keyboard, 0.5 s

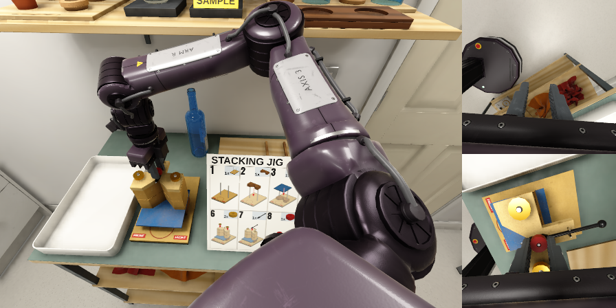R -210 473 389, 0 100 0, 23 0 97, 23. L -431 481 -37, 0 100 1, -75 0 66, 30. Base. Head -49 46. Camera 1513, 0 72 69, 100 0 0

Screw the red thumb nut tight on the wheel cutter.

R> a1 r1 e52 x9
